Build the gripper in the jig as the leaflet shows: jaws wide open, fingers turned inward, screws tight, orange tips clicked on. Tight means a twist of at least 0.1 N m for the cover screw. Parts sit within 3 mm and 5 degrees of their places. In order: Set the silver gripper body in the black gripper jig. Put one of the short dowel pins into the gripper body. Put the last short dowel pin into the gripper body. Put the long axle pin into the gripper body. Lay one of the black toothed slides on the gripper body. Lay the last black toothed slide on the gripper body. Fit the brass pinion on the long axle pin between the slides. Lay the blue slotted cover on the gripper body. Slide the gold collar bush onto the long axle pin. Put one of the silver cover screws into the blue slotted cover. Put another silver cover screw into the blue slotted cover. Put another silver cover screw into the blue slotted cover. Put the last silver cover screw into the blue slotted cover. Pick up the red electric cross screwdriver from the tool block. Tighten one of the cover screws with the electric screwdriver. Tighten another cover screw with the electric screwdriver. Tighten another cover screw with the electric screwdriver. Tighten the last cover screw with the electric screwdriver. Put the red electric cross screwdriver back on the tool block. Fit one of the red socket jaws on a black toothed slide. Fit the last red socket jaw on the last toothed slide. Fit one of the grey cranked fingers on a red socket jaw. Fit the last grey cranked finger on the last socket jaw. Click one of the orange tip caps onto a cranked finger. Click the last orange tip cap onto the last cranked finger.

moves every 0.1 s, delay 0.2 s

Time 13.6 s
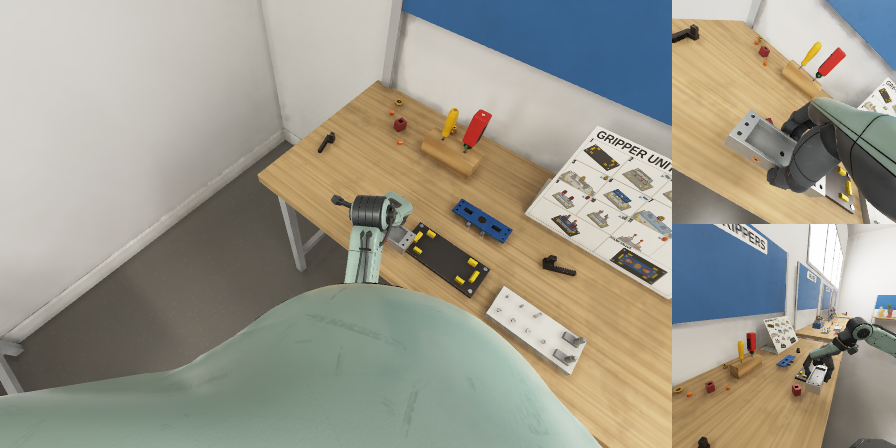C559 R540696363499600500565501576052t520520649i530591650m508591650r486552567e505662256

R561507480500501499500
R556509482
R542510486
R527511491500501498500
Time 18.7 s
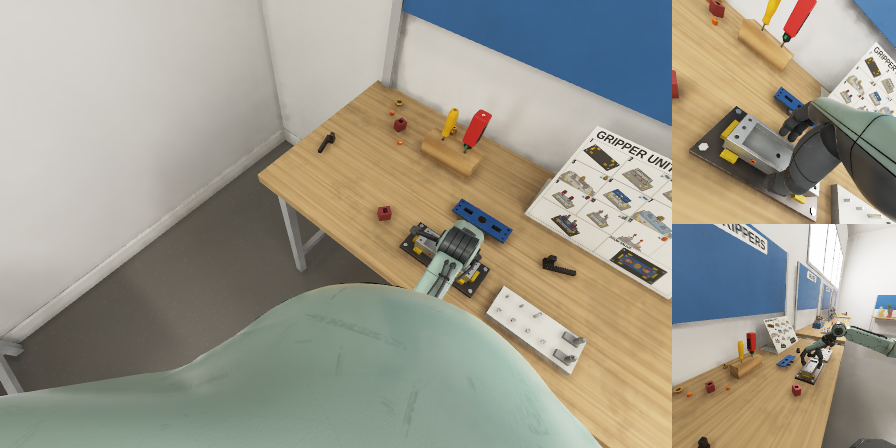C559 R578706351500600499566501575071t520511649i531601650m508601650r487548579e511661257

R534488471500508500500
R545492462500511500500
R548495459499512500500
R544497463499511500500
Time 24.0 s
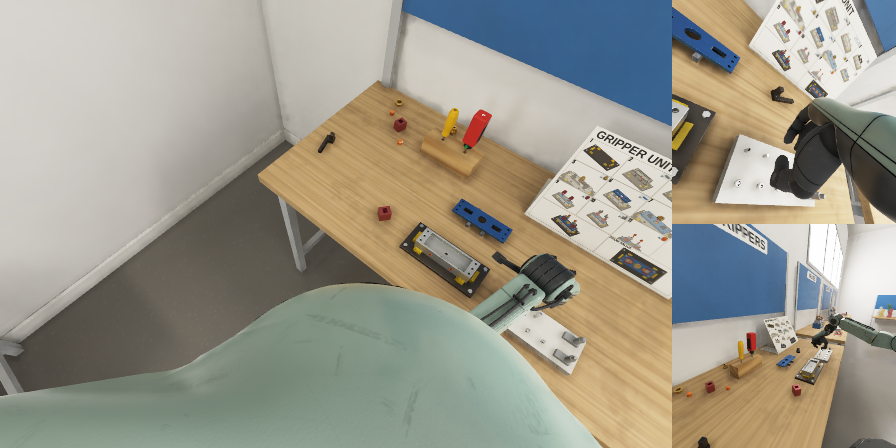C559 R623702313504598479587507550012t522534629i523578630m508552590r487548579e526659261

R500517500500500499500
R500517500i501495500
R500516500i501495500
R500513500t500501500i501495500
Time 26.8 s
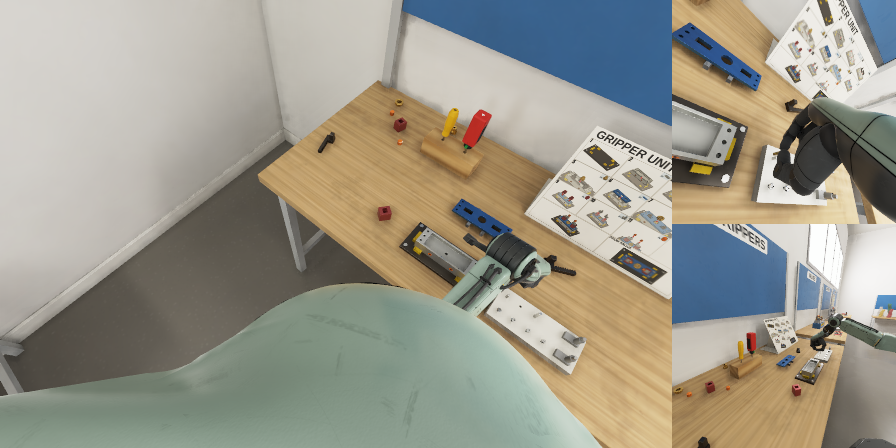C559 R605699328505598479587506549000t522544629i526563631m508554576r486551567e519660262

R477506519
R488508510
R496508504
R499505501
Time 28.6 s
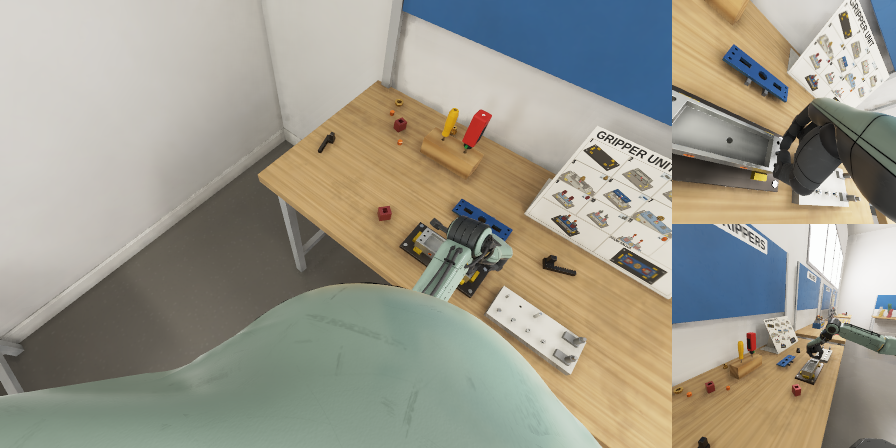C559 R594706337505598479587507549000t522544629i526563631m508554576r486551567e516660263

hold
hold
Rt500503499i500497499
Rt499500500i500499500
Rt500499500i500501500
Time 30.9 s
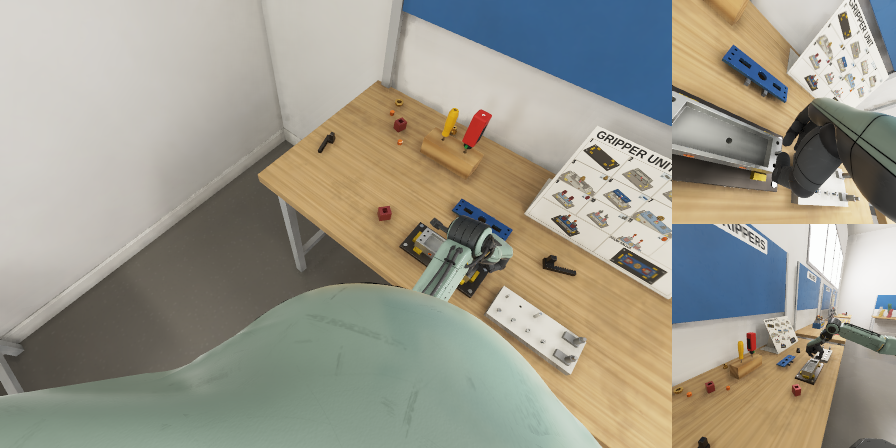C559 R594704337505598479587507549008t522537629i523576631m508552590r487548580e516660263

R515489488
R529496477
R537501471
R537502470
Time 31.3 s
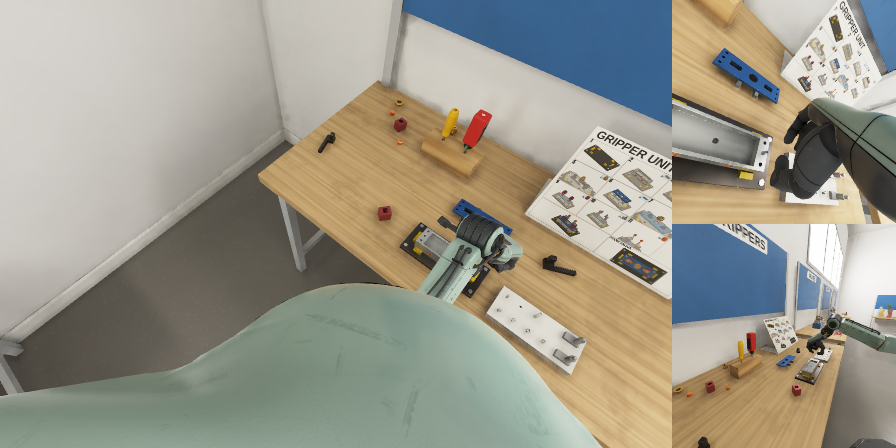C559 R601699332505598479587507550012t522534629i523579631m508552590r487548580e518660263

R529502476
R520503483
R512504490
R507503494
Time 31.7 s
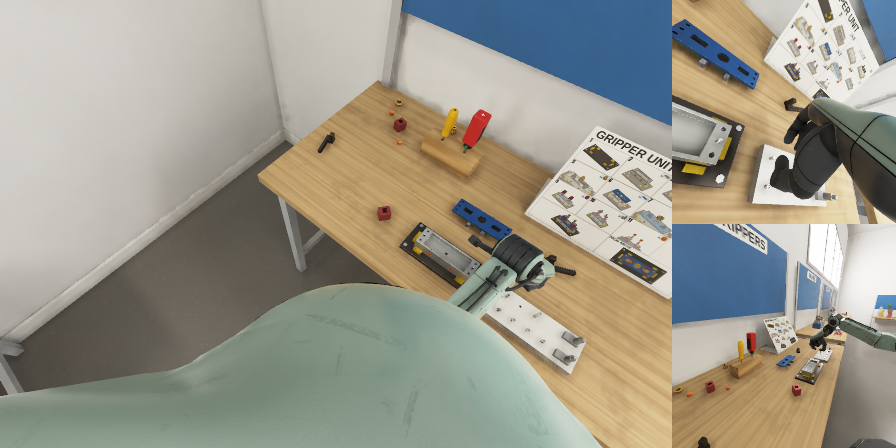C559 R614701321504598479587507550012t522534629i523579631m508552590r487548580e522659262

hold
R501501499
hold
hold
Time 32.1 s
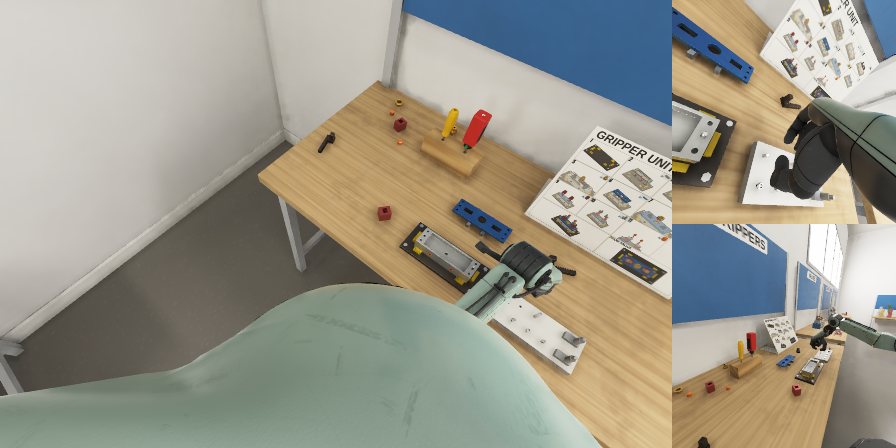C559 R616702320505598479587507550012t522534629i523579631m508552590r487548580e522659261

hold
R500506500t500503500i500496500
R500512500t500505500i501494500
R499517500
R499518500i501494499
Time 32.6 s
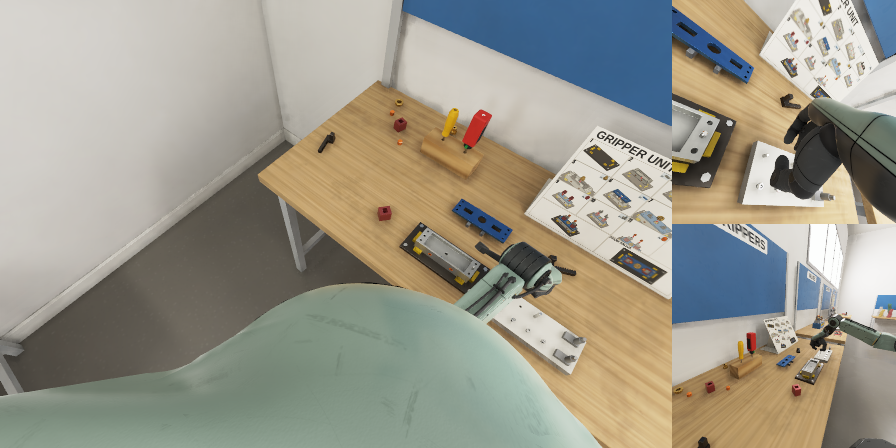C559 R616704319505598479587507549010t522536629i523577631m508552590r487548580e522659261

R499516500i500494500
R500513500t500501500i500495500
R501509500t500502500i501495500
R500505500t500504500i501495500
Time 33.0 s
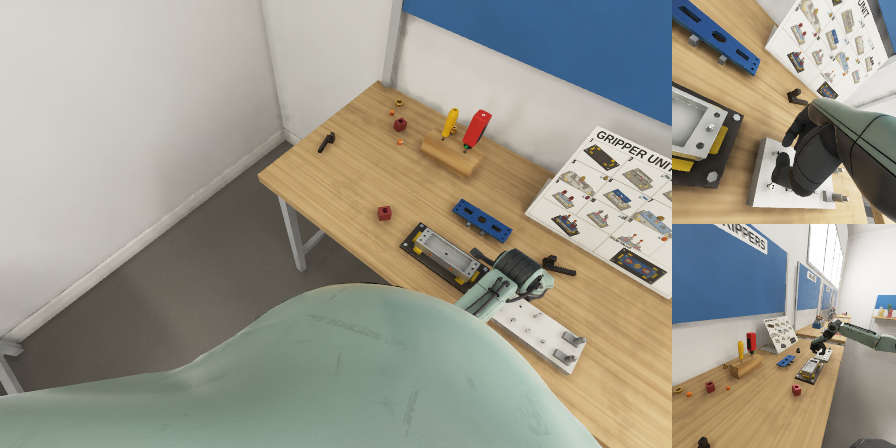C559 R616711319504598478587507549002t522539629i524569631m508552590r487548580e521660260

Rt500505500i501495500
R500500500t500505500
Rt500504500
Rt500500499i500498499
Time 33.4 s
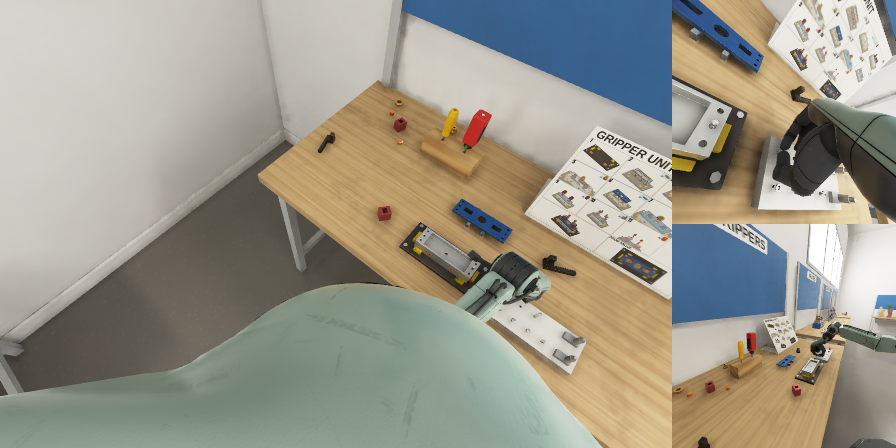C559 R616713319505598479587507549000t522544629i525563631m508552590r487548580e521660260

Rt501502498i501496497m500500498r500500498
Rt501504497i501494496m500499496r500500496
Rt501506497
Ri501494497m500500496r500500496
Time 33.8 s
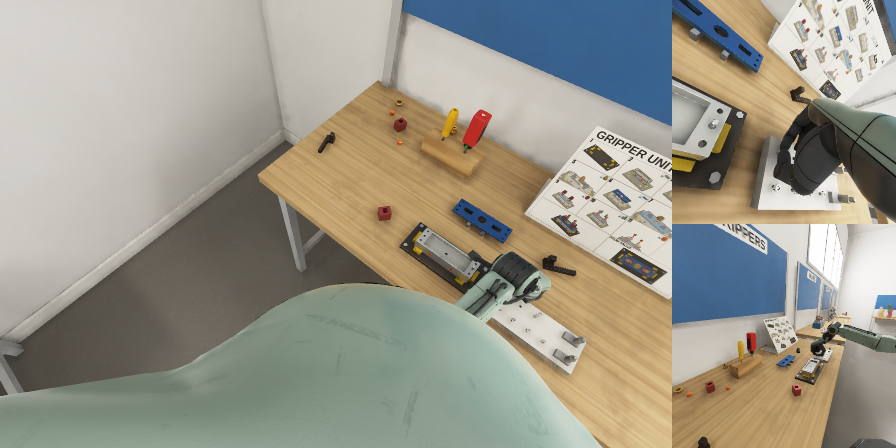C559 R616713319505598479587507549000t522544629i526563631m508552588r487548578e521660260

Rm500500496r500500497
Rm500500496r500500497
Rm500500496r500501497
R500498500
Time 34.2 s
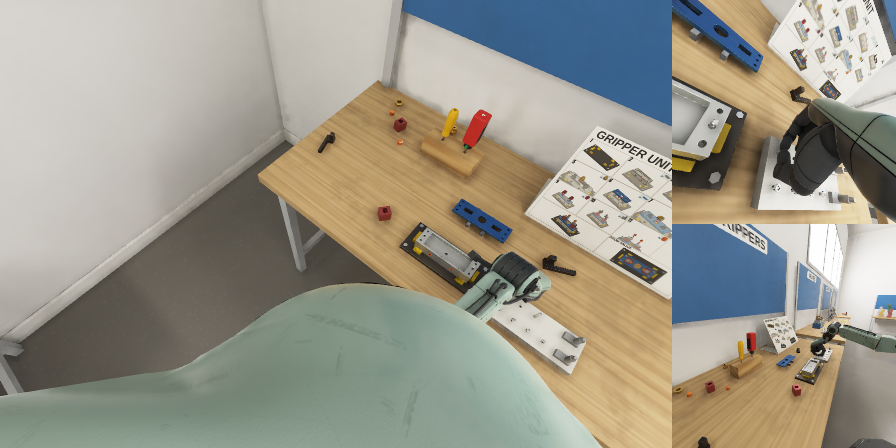C559 R616713319505598479587507549000t522544629i526563631m508552583r487548574e521660260

R500495500m500500496r500501497
R499490500
R496487500m500501497r500501497
R483483502
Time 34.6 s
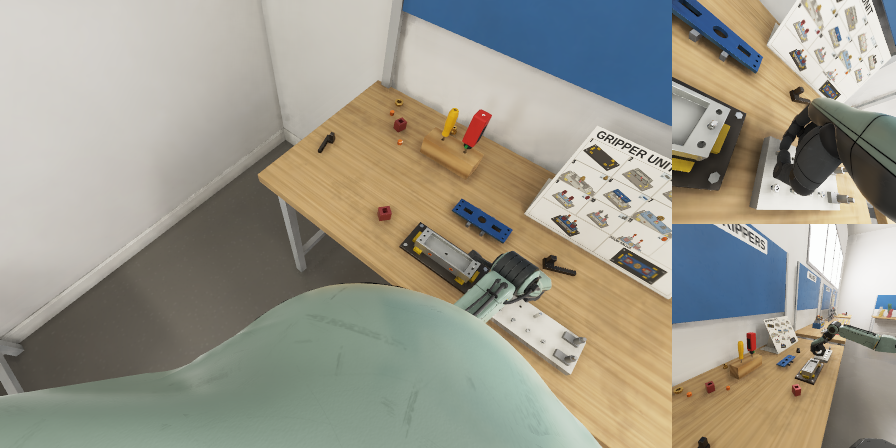C559 R616710319505598479587507549000t522544629i526563631m508552578r487550570e521660260

R468480505
R452482511m500501499r500501499
R441487518
R440491526
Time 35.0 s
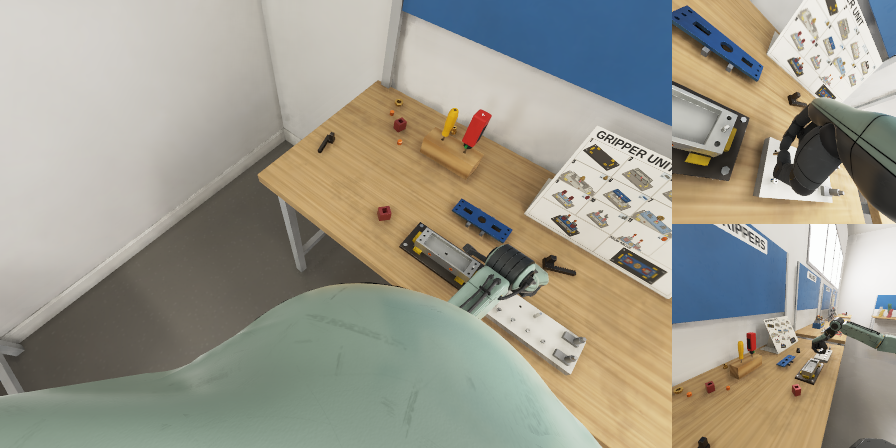C559 R606703321505598479587506549000t522544629i526563631m508553577r487551568e514661257

R444494534
R450497543
R457499550
R465500554
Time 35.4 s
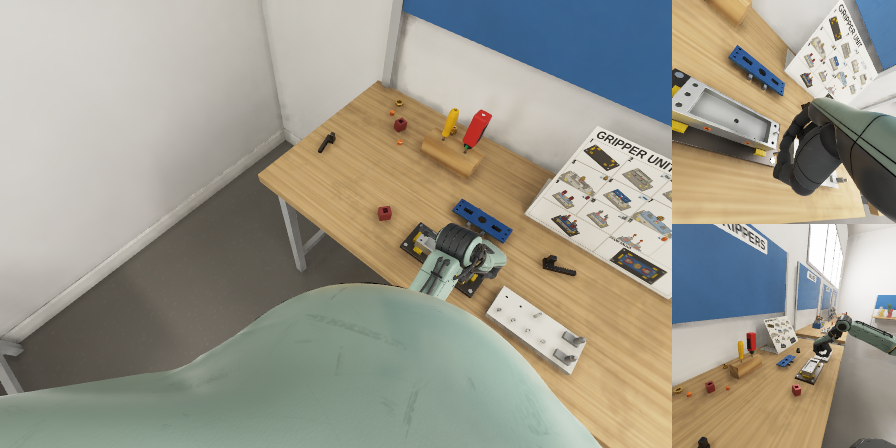C559 R581699334506598479587506549000t522544629i526563631m508554576r486551567e509662258

R473502553
R482503543
R490504531
R496506517
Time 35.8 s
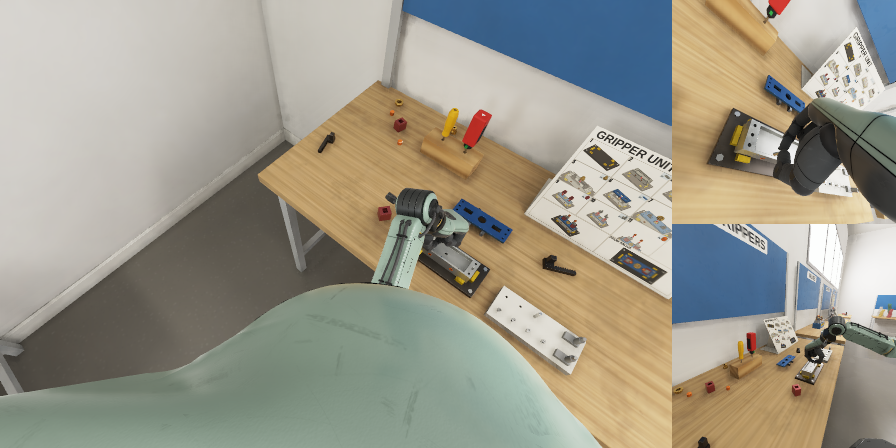C559 R566700356505597478587506549000t522544629i526563631m508554576r486551567e512658272

R499507506
R499505501
R500502500
hold
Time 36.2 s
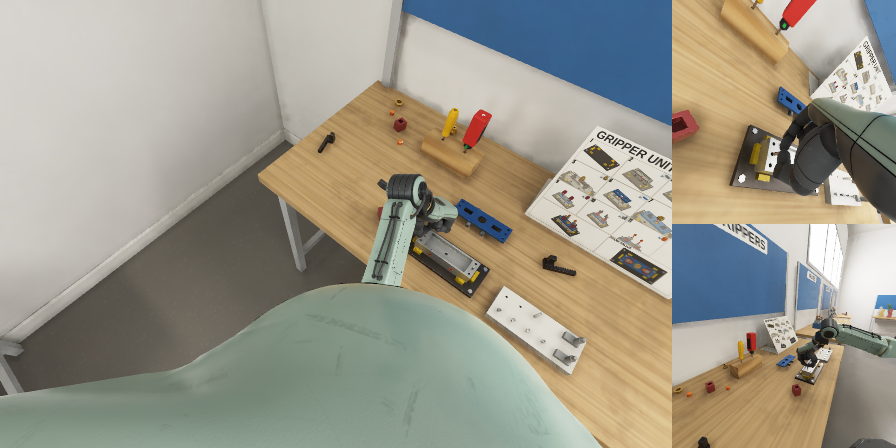C559 R565703363505597478587507549000t522544629i526563631m508554576r486551567e512657276

hold
R500500500
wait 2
R501500500
R502501500
R502502500
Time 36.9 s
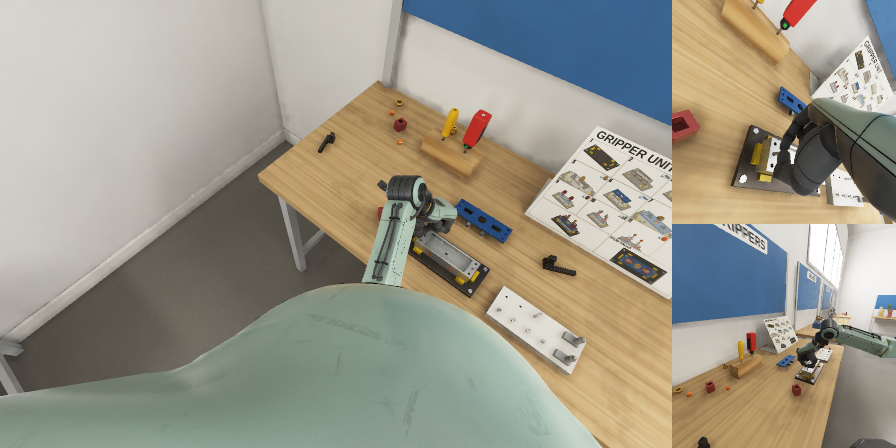C559 R565703363505598479587507549000t522544629i526563631m508554576r486551567e512657276

R501503500
R500505500
R499506499
R500505499
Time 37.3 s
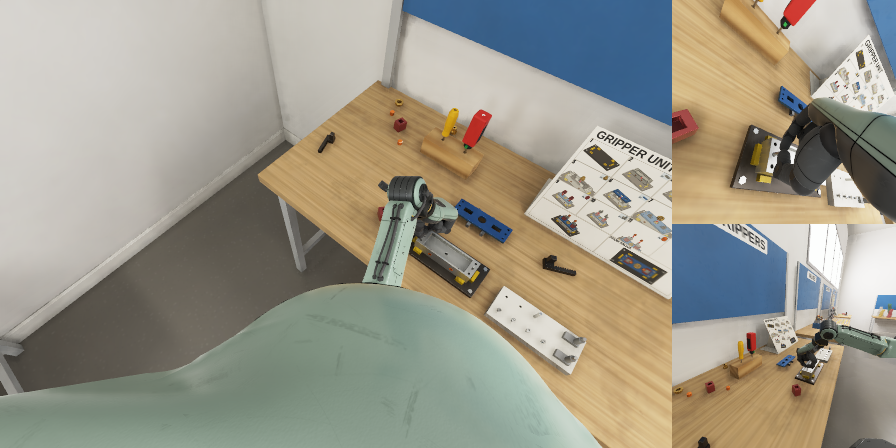C559 R565704363505598479587507549000t522544629i526563631m508554576r486551567e512657276

R500503500
R500502500
hold
hold
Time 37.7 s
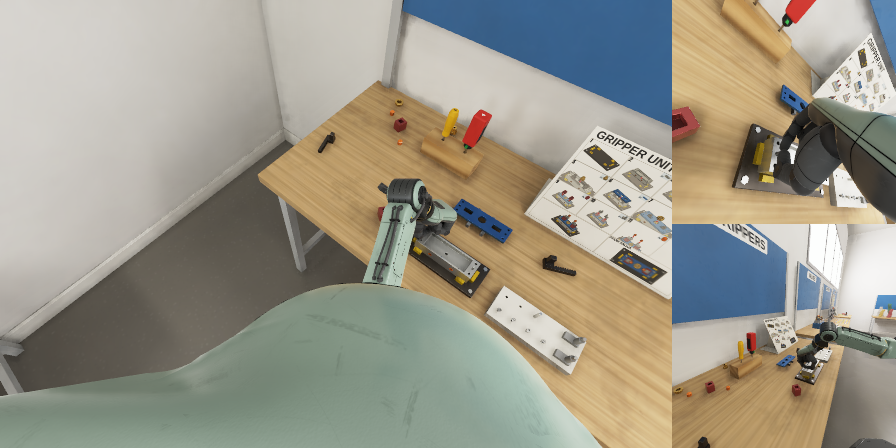C559 R565706363505598479587507549000t522544629i526563631m508554576r486551567e512658275

Rt501505498i501495497
Rt500502499i500498499
Rt500499500i500501500
hold
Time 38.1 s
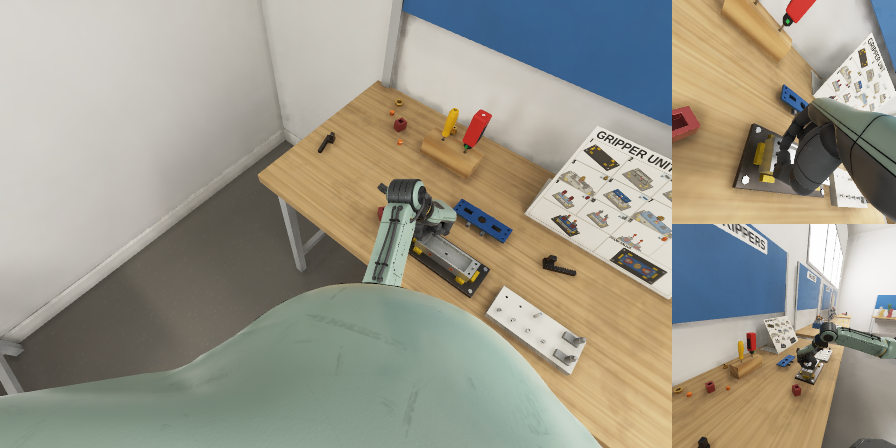C559 R565706363505598479587507549000t522544629i526563631m508554576r486551567e512658275

Rt500499500i500502500
Rt500497500i499505500m500499503r500499503
R500500500t500494500i498509500m500500507r500499506
Rt500495500m500500507r500499506
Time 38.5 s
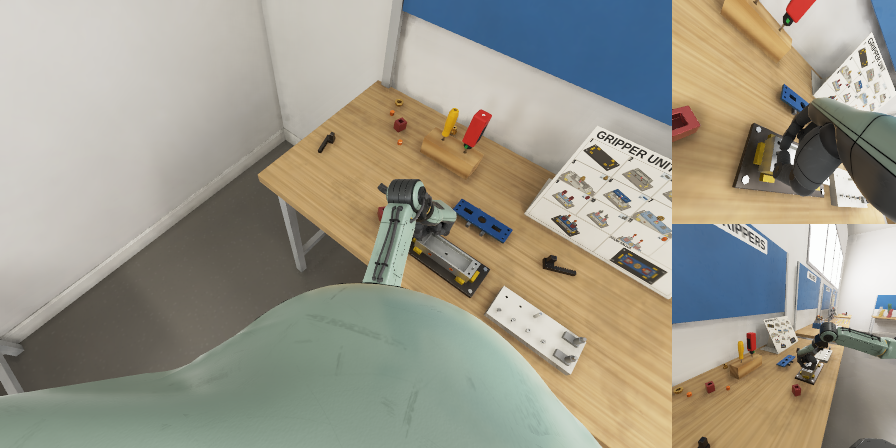C559 R565706363505598478587507549000t522543629i526564631m508554576r486551567e512658275

Rt500498500m500500507r500499507
Rt500501500m500499506r500499506
Rt500502500m500500503r500499505
Rm500500503
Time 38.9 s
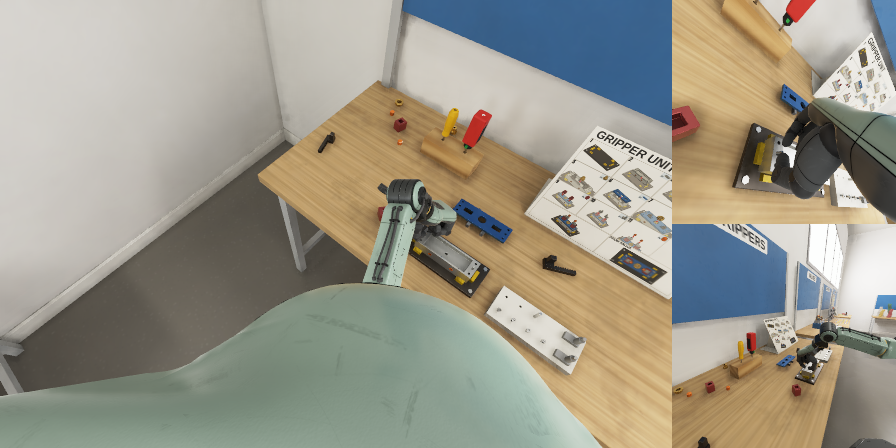C559 R565706363505598479587507549005t522538629i524573631m508553586r487549577e512658275

hold
Rm500500502
hold
R500499500t500499500i500502499
R500495500t500495500i499505499
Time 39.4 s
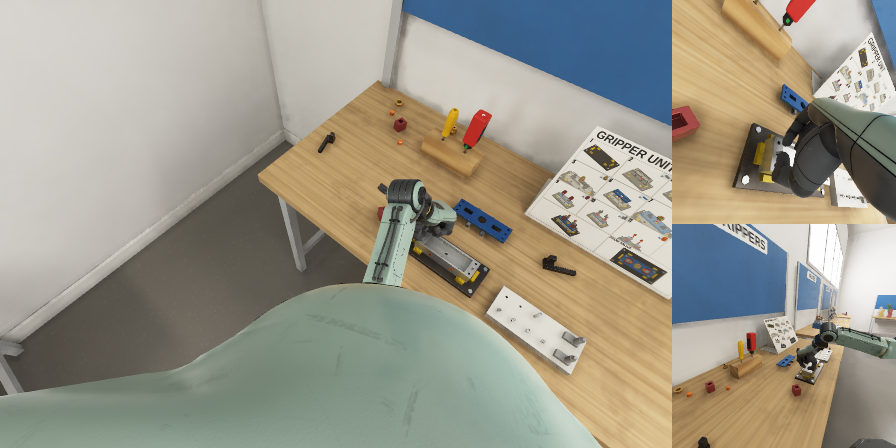C559 R565706363505598479587507549004t522540629i524573631m508553589r487549579e512658275

R500491500t500494500i499506500
R501486500t500495500
R504483497
R516487486i500501500
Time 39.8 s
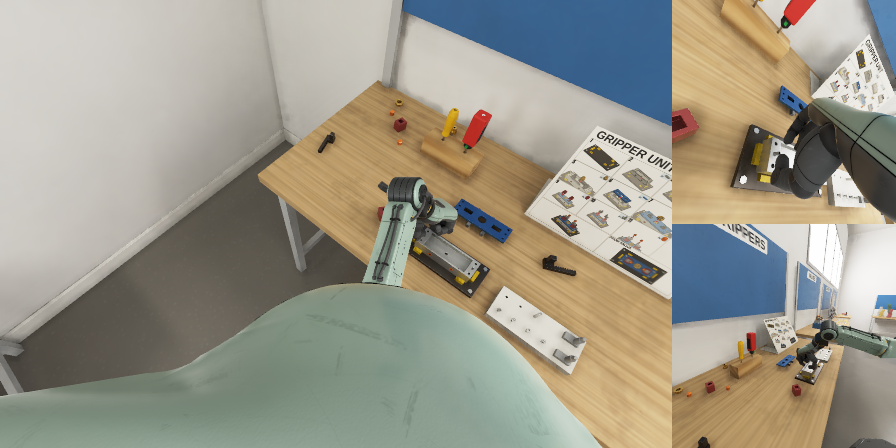C559 R566701363505598479587506550013t522534629i523579631m508553589r487549579e512657276

R531494473
R541498464
R546499460
R548499459
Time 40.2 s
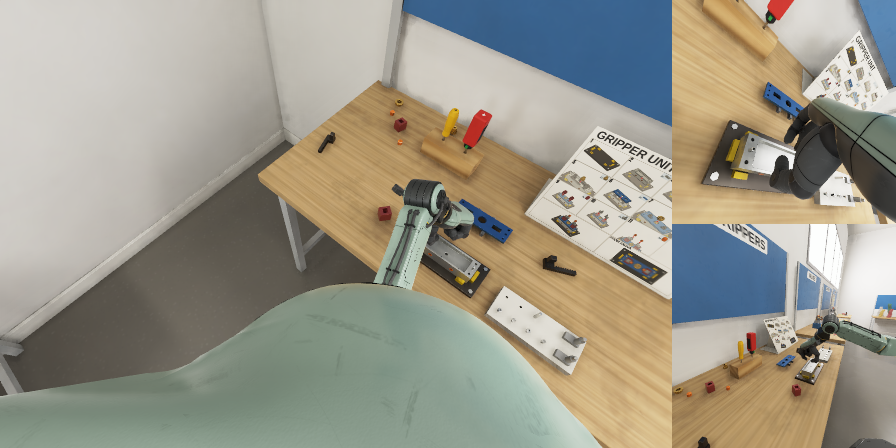C559 R577699353505598479587507550013t522534629i523579631m508553589r487549579e514659270

R548499459
R547500459
R547500459
R548499459
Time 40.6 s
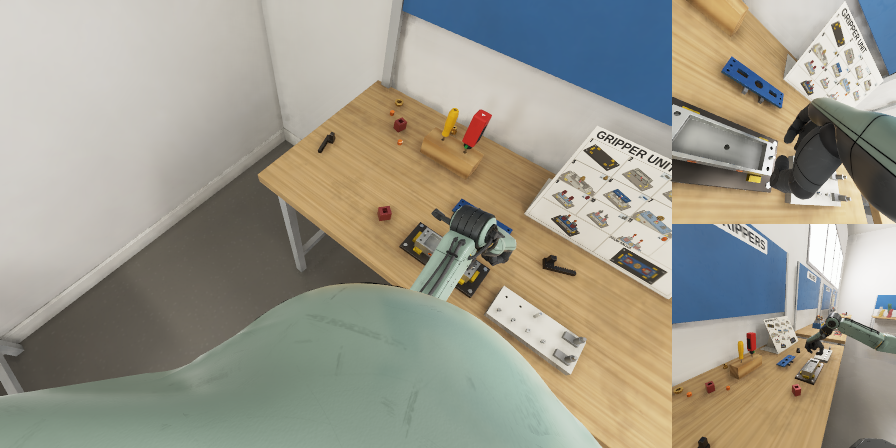C559 R601698332504598479587507550013t522534629i523579631m508553589r487549579e518660264

R547499459
R543500462
R539500466
R530499474
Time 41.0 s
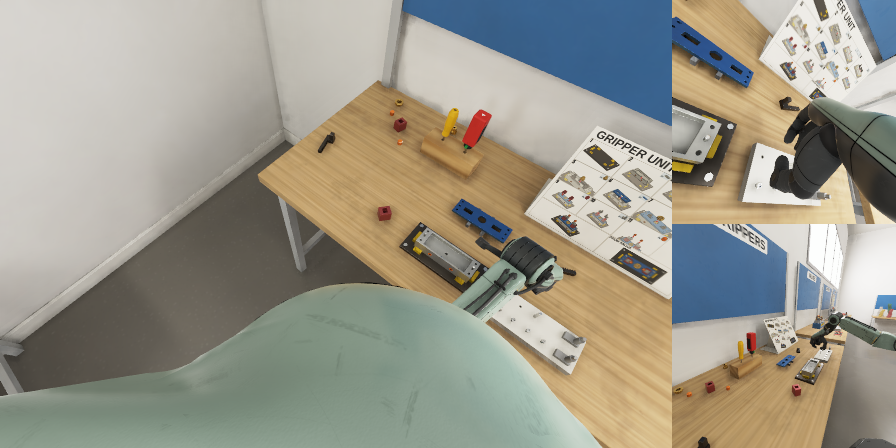C559 R619698316504598479587507550013t522534629i523579631m508553589r487549579e524659261

R521499482
R513500489
R508499493
R504500497
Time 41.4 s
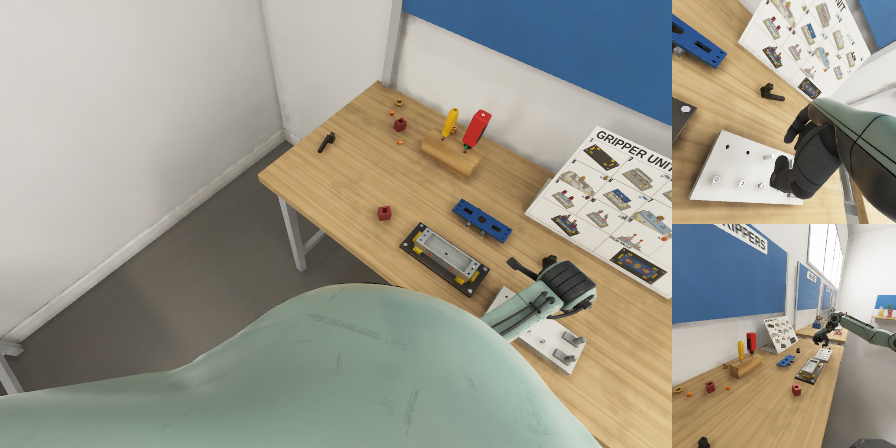C559 R630698307504598479587507550013t522534629i523579631m508553589r487549579e529658260

hold
hold
hold
hold
R499506500t500503500i500496500
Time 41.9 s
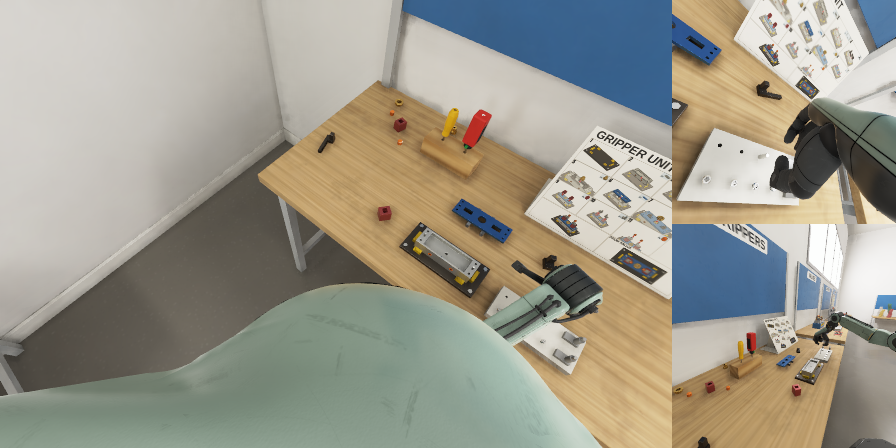C559 R631698306505598479587507549013t522534629i523579631m508553589r487549579e530658260

R500512500t500505500i501495500
R500517500i501495500
R500518500i501495500
R500516500i500495500
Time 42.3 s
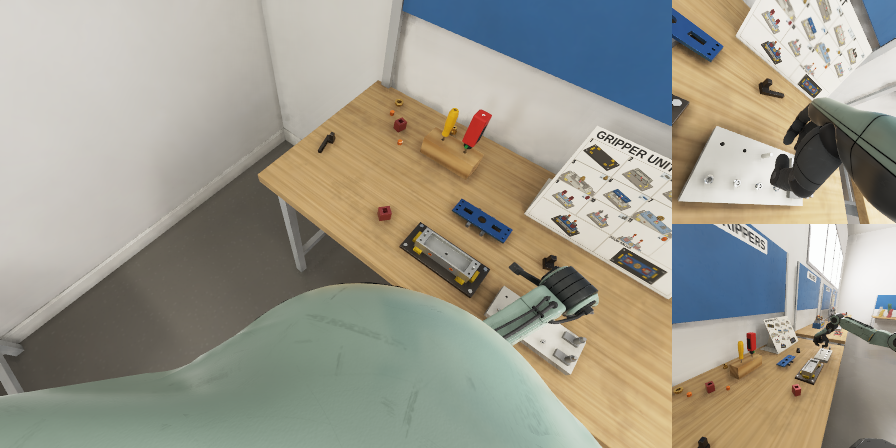C559 R631703306504598478587507549007t522538629i524575631m508553589r487549579e529658260

R500512500t500501500i500495500
R500508500t500502500i500495500
R500505499t500503500i501495500
R500502500t500504500i501495500
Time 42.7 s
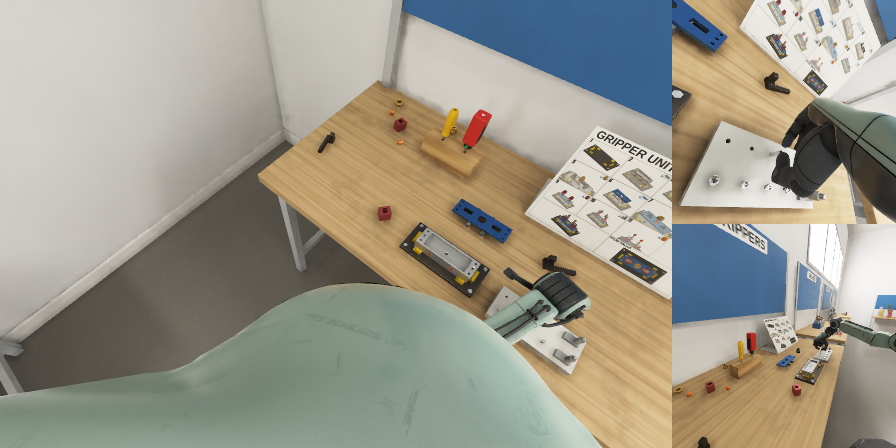C559 R631709306504598478587507549002t522540629i524568631m508553589r487549579e529658260

Rt500504500i501495500
Rt500504500
Rt500501500i500499500
Rt500502498i500497498
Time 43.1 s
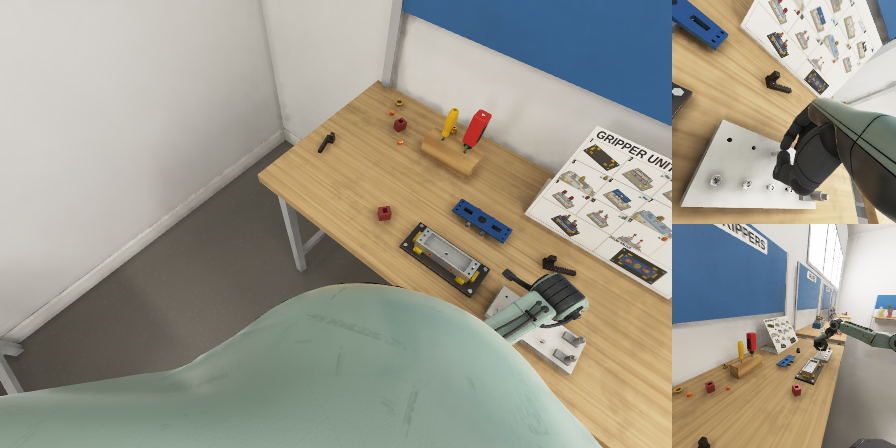C559 R631709306505598479587507549000t522543629i525564632m508553589r487549579e529658259

Rt501504498i501495497m500500497r500500497
Rt501506497i501494496m500500496
Rr500500496
Rt501507497i501493496m500500496r500500497
